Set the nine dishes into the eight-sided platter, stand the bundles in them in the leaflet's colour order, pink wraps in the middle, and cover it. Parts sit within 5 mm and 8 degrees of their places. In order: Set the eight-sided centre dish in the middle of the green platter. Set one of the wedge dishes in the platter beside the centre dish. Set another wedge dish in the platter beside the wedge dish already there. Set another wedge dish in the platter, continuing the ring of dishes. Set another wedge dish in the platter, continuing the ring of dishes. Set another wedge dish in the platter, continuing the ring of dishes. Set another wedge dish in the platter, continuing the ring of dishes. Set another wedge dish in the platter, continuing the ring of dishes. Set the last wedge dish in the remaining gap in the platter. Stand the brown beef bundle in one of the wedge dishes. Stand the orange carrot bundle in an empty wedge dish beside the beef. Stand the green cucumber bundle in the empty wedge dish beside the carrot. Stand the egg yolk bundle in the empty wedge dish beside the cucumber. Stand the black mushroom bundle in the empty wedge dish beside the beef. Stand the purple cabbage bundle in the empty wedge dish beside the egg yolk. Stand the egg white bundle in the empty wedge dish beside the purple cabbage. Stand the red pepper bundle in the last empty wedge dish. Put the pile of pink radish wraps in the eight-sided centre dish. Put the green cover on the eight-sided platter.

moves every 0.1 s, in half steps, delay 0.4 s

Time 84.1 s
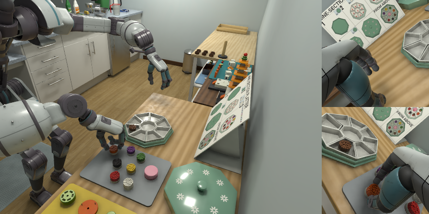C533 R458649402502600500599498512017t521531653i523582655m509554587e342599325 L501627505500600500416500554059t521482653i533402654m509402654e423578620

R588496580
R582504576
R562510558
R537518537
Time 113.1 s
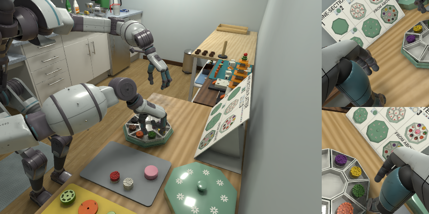C533 R497639411502600500599498512028t521524653i522591654m509555589e373596339 L501627505500600500416500554059t521482653i533402654m509402654e423578620

R460498382
R464500394
R468504409
R479514439
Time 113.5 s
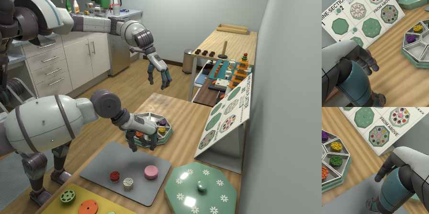C533 R488639385502600500599498512028t521525653i522592654m509554593e356592328 L501627505500600500416500554059t521482653i533402654m509402654e423578620

R490522467
R496516491
hold
hold
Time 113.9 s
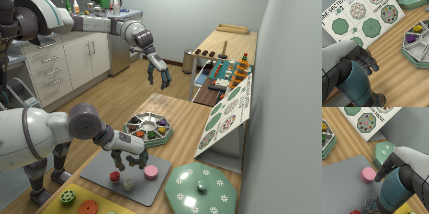C533 R481639366502600500599498512028t521525653i522592654m509554593e346590323 L501627505500600500416500554059t521482653i533402654m509402654e423578620

R500500500
R500504500
R500516500500498500500
R499530498t500502500i500499500
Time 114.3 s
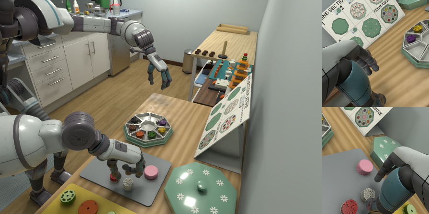C533 R479642362502600500599498512028t521525653i522592654m509554593e344590322 L501627505500600500416500554059t521482653i533402654m509402654e423578620

R499538498t500505500i500496500
R499534498t500505500
R499522498t500505500
Rt500504500i501496500
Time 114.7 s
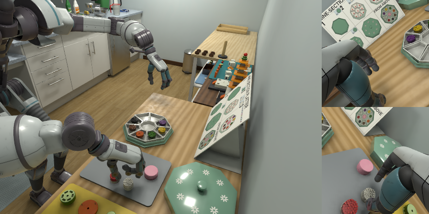C533 R479643362502600500599498513028t521525653i522592654m509554593e344591322 L501627505500600500416500554059t521482653i533402654m509402654e423578620

R498500501t500504500
Rt500504500i501496500
Rt500500499i499500500
Rt500503499i500497499m500500498
